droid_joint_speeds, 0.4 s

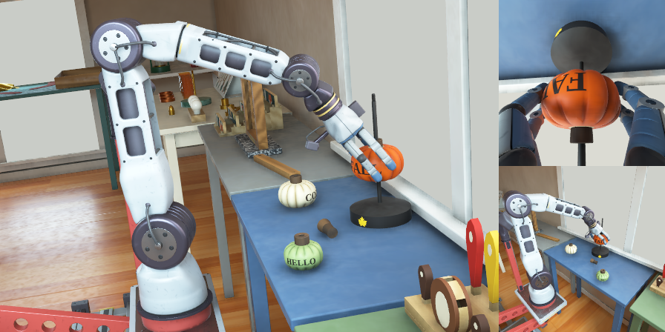R joints 14 -10 121 9 34 -106, 765 -94 124, 57 -5 -82, 8 100 -1, 93, tips 19 -56 147, 18 54 147, -18 56 146, -18 -57 146. Torso joints 76. Camera 315 -1431 512, 13 96 -25, 98 -16 -11

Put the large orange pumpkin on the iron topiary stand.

[0.00, 0.10, 0.23, 0.10, -0.32, -0.12, 0.38, 0.000, 0.000, 0.000, 0.000, 0.000, 0.000, 0.000, 0.000, 0.000, 0.000, 0.000, 0.000, 0.000]
